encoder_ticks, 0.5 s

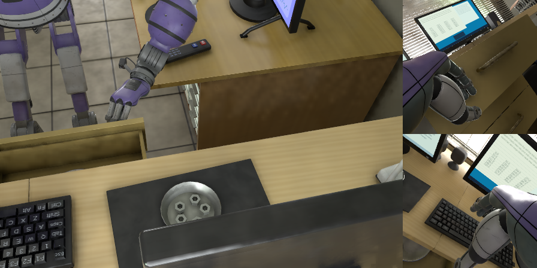R joints 146 11 -81 81 -103 94 -111, 558 50 410, 0 0 -100, 100 0 0, 96, tips 15 -12 123, 21 106 124, 4 106 125, -13 107 122. L joints 43 81 -68 118 80 34 -26, 417 223 32, 57 -36 -73, -61 41 -68, 21, tips 15 -29 124, 21 -64 126, 4 -65 125, -12 -64 121. Torso joints 367. Camera 1075 265 853, -58 16 -80, 23 97 4
3709,2170,1121,2966,880,3120,781,96,15,-12,123,21,106,124,4,106,125,-13,107,122,2540,2968,1273,3391,2961,2437,1755,21,15,-29,124,21,-64,126,4,-65,125,-12,-64,121,367

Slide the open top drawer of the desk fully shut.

3710,2169,1122,2964,880,3120,780,96,15,-12,123,21,106,124,4,106,125,-13,107,122,2644,2783,1326,3229,3143,2393,1619,20,15,-29,124,21,-64,126,4,-65,125,-13,-66,122,366
